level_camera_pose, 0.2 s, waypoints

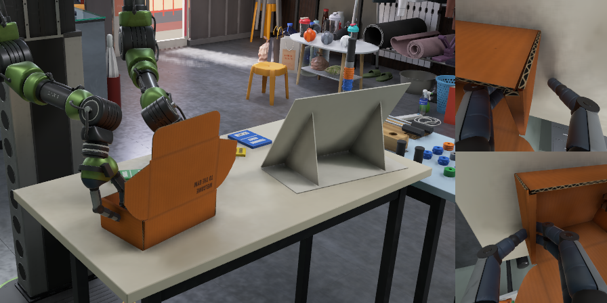R -230 687 1272, 40 92 -2, 61 -25 75, 4, tips 0 -13 144, 12 7 146, -12 8 146. L -74 730 1448, 15 93 -35, 69 16 71, 50, tips 0 36 146, 12 -31 147, -12 -30 146. Base. Camera 1555, 1 38 92, 100 -3 0
R442672568540592498561475575004t500500500i500500500m500500500 L481683612515593465569516571050t500500500i500500500m500500500 B500500500

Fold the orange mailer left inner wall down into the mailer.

R443672568540592498561475575000t500520491i500483491m500480490 L482677612515594470568513572051
